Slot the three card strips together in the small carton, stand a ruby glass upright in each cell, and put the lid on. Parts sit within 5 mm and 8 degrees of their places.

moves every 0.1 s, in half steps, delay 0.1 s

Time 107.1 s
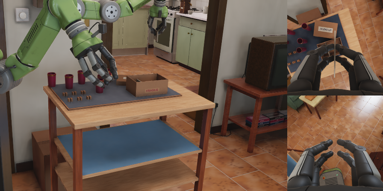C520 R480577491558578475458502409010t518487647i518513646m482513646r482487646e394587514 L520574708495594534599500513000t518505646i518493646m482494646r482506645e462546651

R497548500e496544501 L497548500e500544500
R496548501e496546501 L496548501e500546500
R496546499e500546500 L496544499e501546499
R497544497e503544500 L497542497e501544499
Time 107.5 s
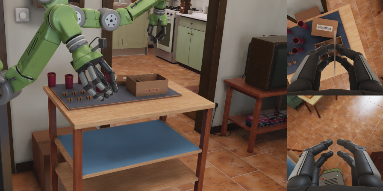C520 R480588491558578475458502409010t518487647i518513646m482513646r482487646e393597515 L520584708495594534599500513000t518505646i518493646m482494646r482506645e461555651

R497542497e503544500 L499542496e503544500
R497542497e503544500 L497540497e503542500
R499540499e503542500 L496538499e501540501
R499540499e503540500 L496538499e501540501
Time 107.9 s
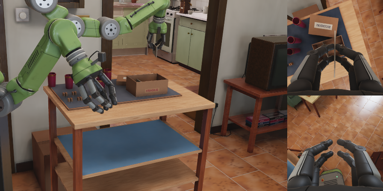C520 R480598490558578475458502409010t518487647i518513646m482513646r482487646e393607515 L520594708495594534599500513000t518505646i518493646m482494646r482506645e461565651

R497540500e503542500 L497538500e503540500
R496544499e500544500 L499542499e503542500
R497542497e503542500 L497540497e501542499
R497540497e503542500 L497538497e501542499
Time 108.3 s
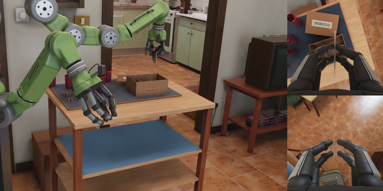C520 R480607491558578475458502409010t518487647i518513646m482513646r482487646e393616515 L520604708495594534599500514000t518505646i518493646m482494646r482506645e461574651

R499540499e503542500 L497538497e501542499
R499540499e503542500 L497538497i500535475r500469481e501540499
R497540500e503540500 L496538499e500540500
R496534499e504538499 L497532500e501536501
